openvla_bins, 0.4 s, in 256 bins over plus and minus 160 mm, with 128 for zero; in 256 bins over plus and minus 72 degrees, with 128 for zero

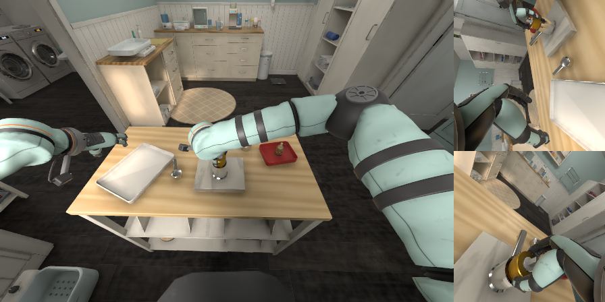R -27 27 553, -2 68 73, 36 -68 64, 42, tips 14 12 105, 18 67 105, 4 66 105. L -366 -7 481, -39 25 89, -74 48 -46, 59, tips 13 -4 104, 18 -75 106, 3 -75 105. Camera 1352, 0 -68 -73

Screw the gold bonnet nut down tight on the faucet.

128 128 127 127 152 154 142 128 117 129 129 137 129 128 134 129 128 128 128 128 128 128 188 128 128 128 128 128 128 128 128 128
